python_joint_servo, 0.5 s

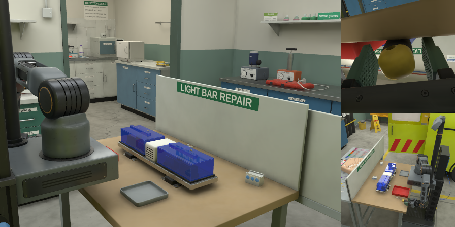R joints -101 71 88 -55 81 -18, 137 395 27, 88 -31 -35, 33 94 1, 62. Torso joints 581. Base. Camera -241 -951 513, 57 79 -23, 81 -58 2
arm.servo_j([-1.764, 1.237, 1.539, -0.958, 1.412, -0.311])
arm.gripper.move(0.062)
torso.move(0.581)
base.move(0.000, 0.000, 0.000)

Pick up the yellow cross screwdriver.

arm.servo_j([-1.785, 1.422, 1.361, -1.014, 1.660, -0.298])
